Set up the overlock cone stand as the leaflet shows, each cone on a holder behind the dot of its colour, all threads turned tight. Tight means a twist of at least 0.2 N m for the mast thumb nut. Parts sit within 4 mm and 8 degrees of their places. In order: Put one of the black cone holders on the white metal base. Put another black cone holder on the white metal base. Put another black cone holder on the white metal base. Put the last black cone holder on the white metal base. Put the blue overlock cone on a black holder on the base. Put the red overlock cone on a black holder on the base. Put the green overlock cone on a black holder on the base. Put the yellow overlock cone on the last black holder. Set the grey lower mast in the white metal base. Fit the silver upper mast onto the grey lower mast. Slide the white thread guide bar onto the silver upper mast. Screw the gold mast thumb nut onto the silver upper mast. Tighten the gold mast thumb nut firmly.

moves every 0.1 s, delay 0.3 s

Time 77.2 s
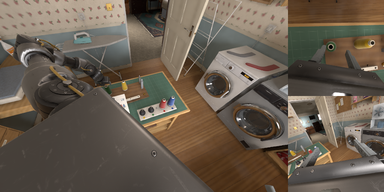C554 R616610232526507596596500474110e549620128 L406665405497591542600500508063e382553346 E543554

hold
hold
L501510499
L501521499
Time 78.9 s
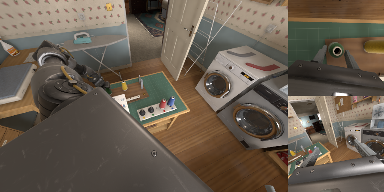C554 R615610232526507596596500474110e549620128 L404681405496591542600500510050e390561353 E543554

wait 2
L502489500
L505477499501501500500
L516466496501503500500
L527462492500505500500
L539464489499508500500
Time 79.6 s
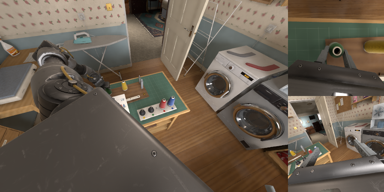C554 R615610232526507596596500474110e549620128 L405679405496591542600500510045e388559351 E543554

L546468488500509500500
L550471487500510500500
L551473486500510499500
L550476483499510499500
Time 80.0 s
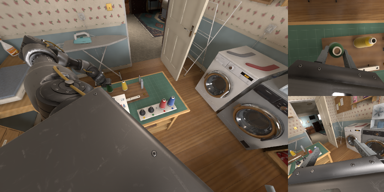C554 R616610232526507596596500474110e549620128 L416665402499591542600501502045e383553348 E543554

L552478481500510500500
L554482480500511500500
L555486479500511500500
L554491478499511500500e528508522
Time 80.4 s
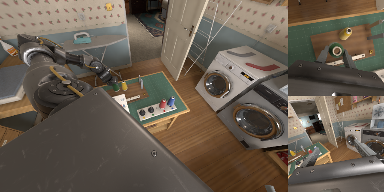C554 R615610232526507596596500474110e549620128 L433656397504591542600500490045e384553348 E543554

L554495476500511500500e533507525
L554497476500511500500e538507527
L552500473500511500500e542508526
L552500472500511500500
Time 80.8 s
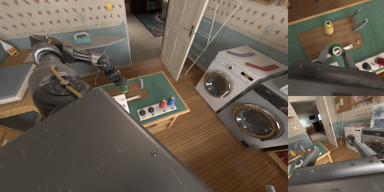C554 R615610232526507596596500474110e549620128 L453650388510591541597500476045e391555355 E543554

L552500471500512500500
L551501470499512500500
L550504469499511500500
L550508468500511500500
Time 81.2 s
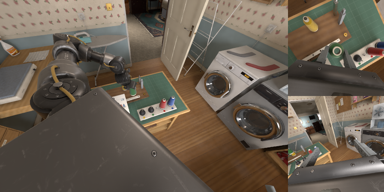C554 R615610232526507596596500474110e549620128 L474649378516590539592500461045e408558365 E543554

L548512468500511500500e562513511
L544516469500510500500
L538518472500509500500
L528517478500507500500
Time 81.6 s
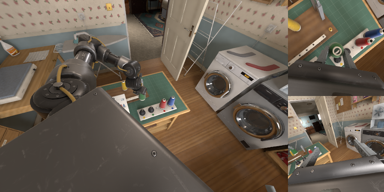C554 R615610232526507596596500474110e549620128 L494650366522591536585500448045e430563372 E543554

L519513485500504500500
L510506493500502500500
L503502497
hold
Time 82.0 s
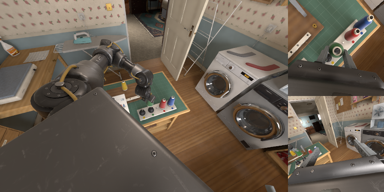C554 R615610232526507596596500474110e549620128 L508657355526591533578501437045e449570373 E543554

hold
hold
L500509500
L500519500501500499500
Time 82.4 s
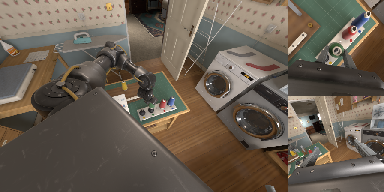C554 R615610232526507596596500474110e549620128 L511659353526591533577501436045e453571372 E543554

L500530500
L499534500
L499531500
L499524500e496513494
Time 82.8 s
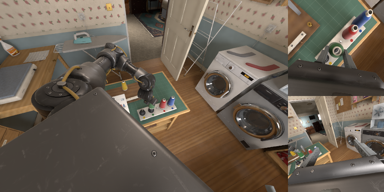C554 R615610232526507596596500474110e549620128 L511664353527591533577501436045e451576371 E543554

L500516500
L501511500500500500515
L500506500
hold
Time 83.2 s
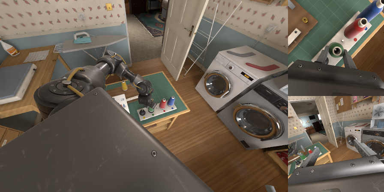C554 R615610232526507596596500474110e549620128 L511674353527590533577501436045e449582369 E543554

hold
hold
hold
L500487499
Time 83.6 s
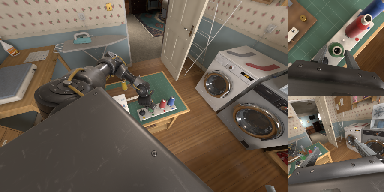C554 R615610232526507596596500474110e549620128 L511677353527590533577501436060e448583369 E543554

L499474501
L493464509500499500500
L482464518499496500500
L469476530499493501500
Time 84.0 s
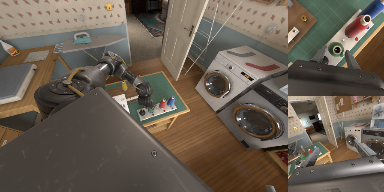C554 R615610232526507596596500474110e549620128 L511675353527590533577501436060e448583369 E543554

L460490540499492501500
L455499544499491501500e445484494
L454500545499491500500e447483491
L455499545499491500500e452484489
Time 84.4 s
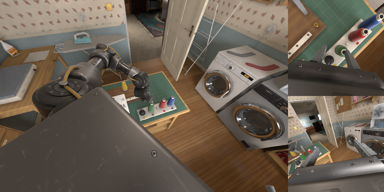C554 R615610232526507596596500474110e549620128 L501663364524591534581501442060e435572371 E543554

L455500544499491500503e459485488
L455500544499491500500e464486488
L455500544499491501500e470489489
L455500544498491501500
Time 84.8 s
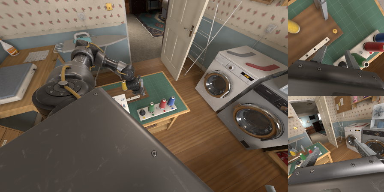C554 R615610232526507596596500474110e549620128 L486663379520591535587500451060e421567369 E543554

L455500544498491500500
L455500544499491500500
L456500542499491501500
L457500542499491501500
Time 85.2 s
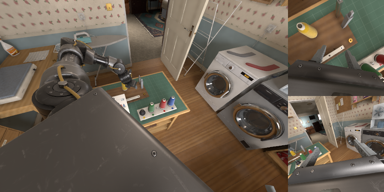C554 R615610232526507596596500474110e549620128 L468663397515592535593500462063e408563364 E543554

L460502539499491501500
L468506531500493500500
L479508521500496500500
L490506510500498500500
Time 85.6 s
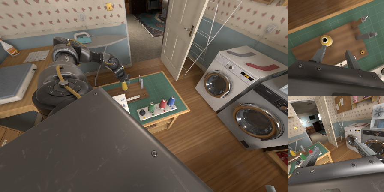C554 R615610232526507596596500474110e549620128 L451664414510593535596500473063e403561362 E543554

hold
hold
hold
hold
